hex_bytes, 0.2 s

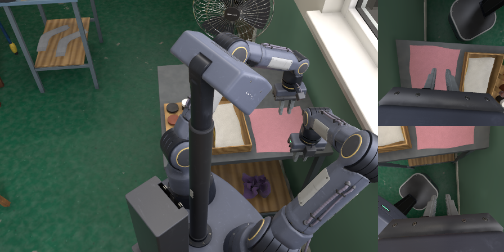R 376 1045 750, -1 100 8, 100 0 7, 22. L 362 1045 972, 1 100 -8, -100 0 -7, 22. Base. Camera 1238, -1 76 65, 100 1 0

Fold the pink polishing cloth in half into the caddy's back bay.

7FC8007FF800800800CC48048007FF800800800CC38D878C82F
